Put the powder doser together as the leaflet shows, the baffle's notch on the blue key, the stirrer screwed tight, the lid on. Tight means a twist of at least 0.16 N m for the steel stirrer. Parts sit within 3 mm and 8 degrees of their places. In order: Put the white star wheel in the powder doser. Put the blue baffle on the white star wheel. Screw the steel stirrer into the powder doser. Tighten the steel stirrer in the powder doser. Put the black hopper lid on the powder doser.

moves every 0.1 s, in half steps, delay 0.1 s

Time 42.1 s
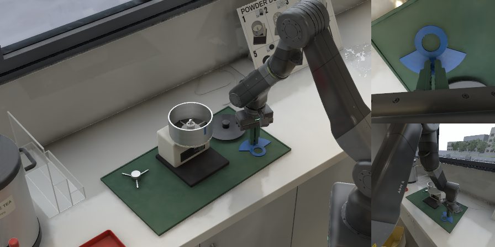C540 R542841623500600500406500467005e565704580

hold
R502488498
R500476498500496500500
R497460494500482500500
R491446491500464500500
R482438488500442500500
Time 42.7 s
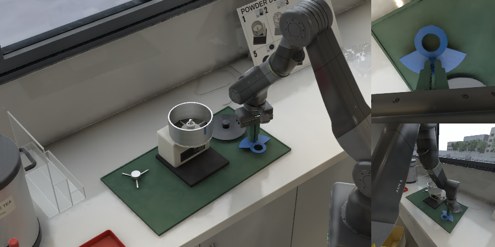C540 R542836623500600500408500461005e567701578

R477438483500422500500
R473438479500408500500
R469438478500402500500
R467440480500400500500
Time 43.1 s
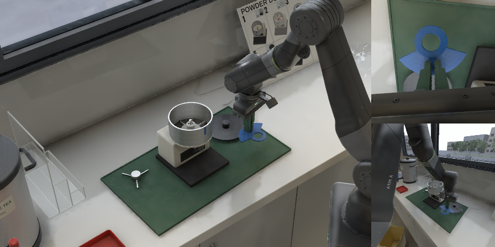C540 R537823620500600500442500419005e572695570

R469440480500402500500
R471440480500404500500
R471440480500404500500
R469442480500404500500
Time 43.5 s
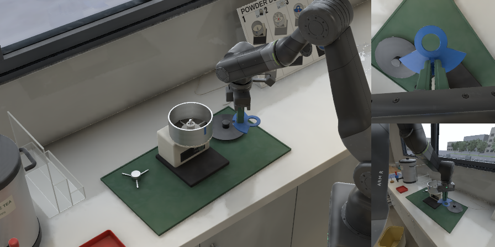C540 R530810616500600500513500401005e575691562

R469442480500404500500
R469442480500404500500
R469444478500402500500
R464454475500402500500
